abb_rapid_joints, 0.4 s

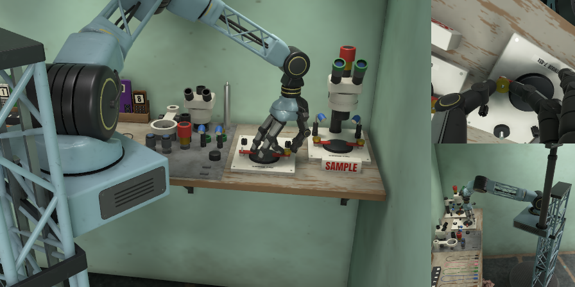R joints -39 70 -53 87 -116 -57 -6, 805 94 53, -1 0 -100, -90 44 1, 21, tips 0 -24 176, 30 101 174, 0 20 177, -30 101 174. Torso joints 605. Base. Camera -305 -753 717, 62 66 -43, 73 -69 -1
MoveAbsJ [-39.3,70.3,-53.0,86.7,-116.4,-57.2,-6.4], vmax, fine, tool0;
g_MoveTo 20.5;
Set_thumb [0.0,-23.7,175.6];
Set_index [30.3,100.7,174.0];
Set_middle [0.0,20.1,177.1];
Set_ring [-30.3,100.9,173.6];
Set_torso [605.4];
Set_base [0.0,0.0,0.0];

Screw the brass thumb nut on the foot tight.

MoveAbsJ [-41.3,73.4,-57.8,86.5,-111.5,-60.9,32.4], vmax, fine, tool0;
g_MoveTo 6.1;
Set_thumb [0.0,-15.2,172.2];
Set_index [30.3,97.0,175.8];
Set_middle [0.0,8.4,172.6];
Set_ring [-30.3,96.9,175.6];
Set_base [0.2,0.0,0.0];
